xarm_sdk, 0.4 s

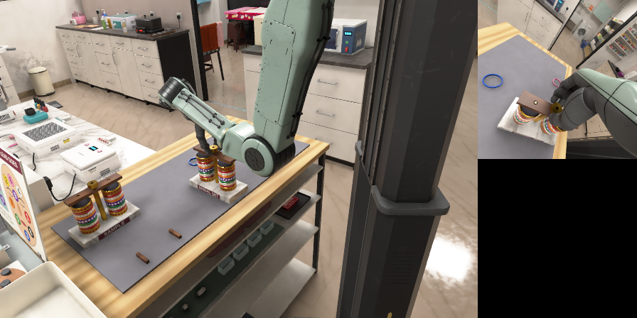R 345 -358 178, 0 0 -100, -68 -74 0, 23, tips 17 33 149, 31 75 150, 8 75 150, -13 51 67. Base. Camera 120 630 723, 12 -85 -51, -99 -10 -7
arm.set_servo_cartesian([345.3, -358.3, 177.8, -179.9, -0.1, -42.5])
arm.set_gripper_position(170)
arm.move_thumb(17.3, 33.2, 148.7)
arm.move_index(31.3, 75.4, 150.0)
arm.move_middle(8.0, 75.2, 149.6)
arm.move_ring(-13.5, 50.9, 67.3)
base.move(0.0, 0.0, 0.0)

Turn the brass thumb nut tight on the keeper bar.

arm.set_servo_cartesian([346.4, -359.4, 177.4, -179.8, 0.0, -8.7])
arm.set_gripper_position(225)
arm.move_thumb(18.3, 29.3, 147.9)
arm.move_index(31.1, 81.0, 149.9)
arm.move_middle(8.0, 80.8, 149.3)
arm.move_ring(-13.5, 50.4, 69.2)
